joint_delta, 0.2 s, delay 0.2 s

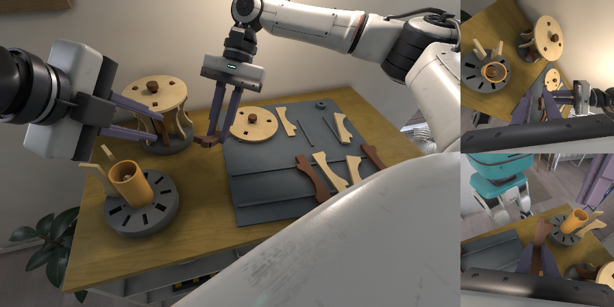R joints 87 52 -85 84 124 -91 -94, 444 -200 178, -30 50 -81, 80 59 7, 21. L joints 101 28 -87 113 83 -59 -57, 453 -70 266, 32 -55 -77, 43 -64 64, 28. Torso joints 373. Base. Head -32 50. Camera 135 -41 527, 54 -34 -77, -53 -85 0

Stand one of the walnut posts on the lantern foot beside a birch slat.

R504402510347575460537479 L494497504531443537529500 T499 B500500500
